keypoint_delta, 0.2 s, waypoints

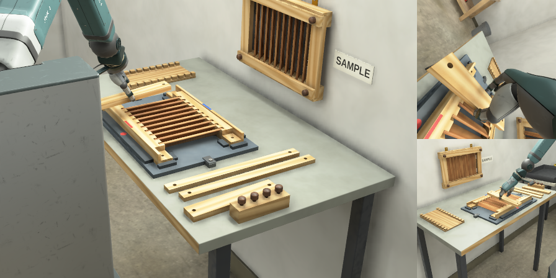R -219 669 1576, 42 90 14, -33 1 94, 26, tips 15 18 124, 15 74 125, 6 45 64. Base. Camera 763, 1 46 89, 100 -1 0

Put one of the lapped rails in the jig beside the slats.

R510500560495500514505500486t501510499i501490498m500500500 B500500500
